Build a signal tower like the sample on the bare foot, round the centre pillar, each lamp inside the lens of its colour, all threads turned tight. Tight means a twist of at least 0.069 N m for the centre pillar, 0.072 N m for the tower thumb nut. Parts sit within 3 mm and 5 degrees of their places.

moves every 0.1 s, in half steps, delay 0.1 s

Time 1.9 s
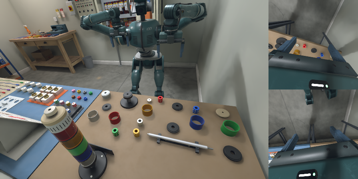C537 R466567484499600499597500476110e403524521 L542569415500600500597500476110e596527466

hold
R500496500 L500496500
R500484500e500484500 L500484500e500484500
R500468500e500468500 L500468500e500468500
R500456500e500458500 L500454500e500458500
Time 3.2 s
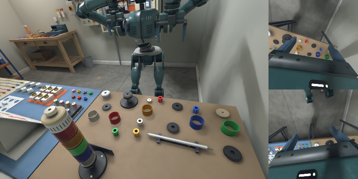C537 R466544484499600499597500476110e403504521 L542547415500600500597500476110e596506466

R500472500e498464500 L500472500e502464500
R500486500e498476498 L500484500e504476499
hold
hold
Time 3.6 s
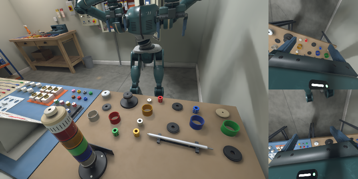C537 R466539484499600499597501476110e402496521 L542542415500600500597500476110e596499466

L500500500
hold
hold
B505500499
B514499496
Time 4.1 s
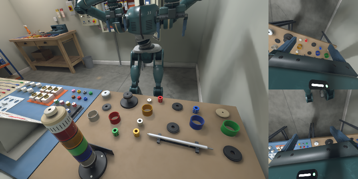C537 R466539484499600499597500476110e402496520 L542542415500600500597500476110e596499465

B526498492
B538498489
B548497486
B555496484
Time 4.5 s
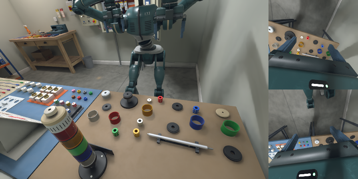C537 R461539473499600499597500474110e397496510 L535542403500600500596500474110e589499449

B561496482
B565496481
R500500498 B566495481
B565495481
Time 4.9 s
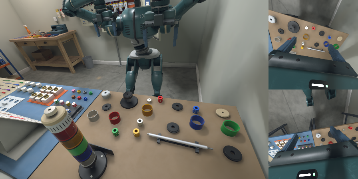C537 R448539451499600499595501469110e386496491 L518542376500600500595500468110e574499419

B562495482
B557496483
B550497485
B540498488
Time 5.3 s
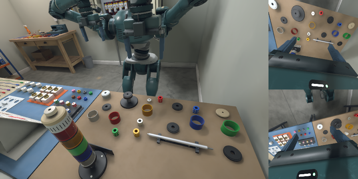C537 R434539430499600500593500464110e375496474 L500542352500600500593500463110e559499392

B529498491
B518499495
hold
hold
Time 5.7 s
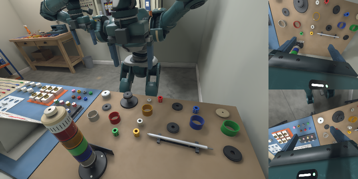C537 R428539421499600500592500462110e371496468 L492542342500600500592500461110e554499384

hold
hold
hold
hold
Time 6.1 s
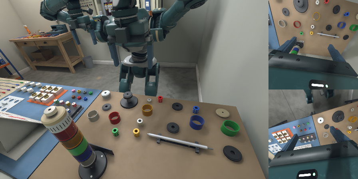C537 R428539421499600500592500462110e371496468 L493542342500600500592500461110e554499384

hold
E501503
E507520
E516545
E522564
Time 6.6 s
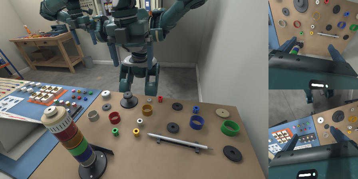C537 R428539421499600500592500462110e371496468 L493542342500600500592500461110e554499384

E522563
hold
hold
hold
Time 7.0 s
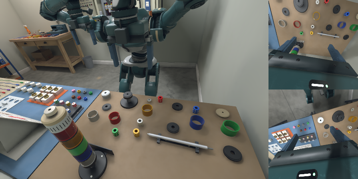C537 R428539421499600500592500462110e371496468 L493542342500600500592500461110e554499384

hold
hold
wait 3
L499502496498500500500
L501506485494500501500
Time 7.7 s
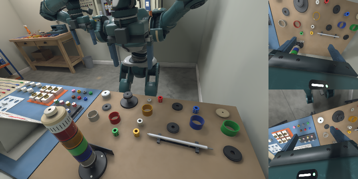C537 R428539421499600500592500462110e371496468 L493542342500600500592500461110e554499384

L499510471489498505500
L500512457483498508500
L501514444476498510500
L502514432469498509500
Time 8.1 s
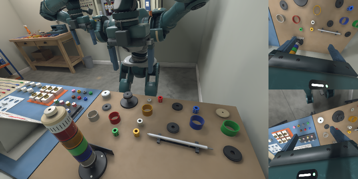C537 R428539421499600500592500462110e371496468 L492544335496599490593500462110e556501383

L504512421465500510500
L505508410460500514500
L507502402454502515500
L508494395450504514500
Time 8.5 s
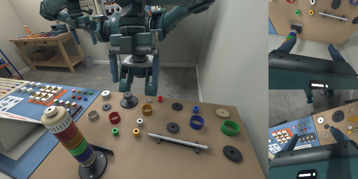C537 R428539421499600499592500462110e371496468 L493546320489594468593498463110e559504383

L510482395446506513500e526532496
L510468397442506514500e528534497
L512456403438508517500e531534499
L511442411436512517500e531532501
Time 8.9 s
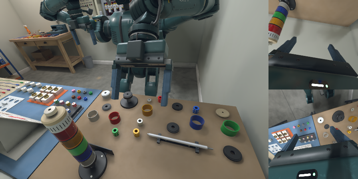C537 R428539421499600500592500462110e371496468 L495543298478573436592493461110e564510382

L510432423436516517500
L508424440436518517500
L504422458438522517500
L503424477444526515500
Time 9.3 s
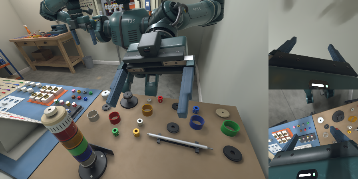C537 R428539421499600499592500462110e371496468 L497527280460529413588484455110e571519382

L503434495449530510500e527530508
L501450512454536505500e524528507
L498468525459538500500e522528507
L500490533468538493500e520528506
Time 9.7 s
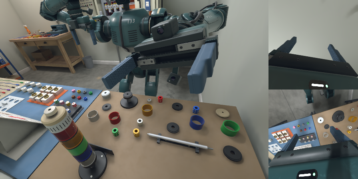C537 R428539421499600500592500462110e371496468 L497515280439496421577471443110e577524384

L501514537474538486500e518530506
L505536540482538478500e518530506
L511556536490534476500e516524508
L515562529496528474500e512522505
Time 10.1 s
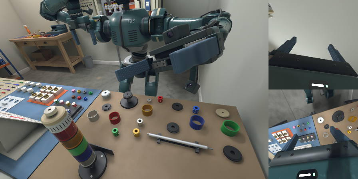C537 R428539421499600499592500462110e371496468 L497517287422491439558455432110e580529385

L520570524499524471500e510520506
L526572521504520472500e510520506
L529572518508516473500e509518504
L528568514508512475500e507512504
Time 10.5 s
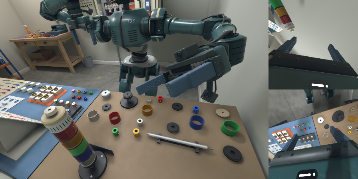C537 R428539421499600500592500462110e371496468 L503534293411509455533445423110e582534387

Re500500500 L529562511509508477500e505508505
L527554510510506481500e505506505
L525542508508504484500e503508503
L518532506505504488500
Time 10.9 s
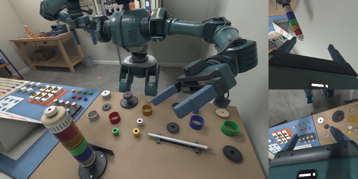C537 R428539421499600499592500462110e371496468 L509546295411526462520447418110e584536387

L511520503504502493500
hold
hold
R500502500 L500502500500500498460
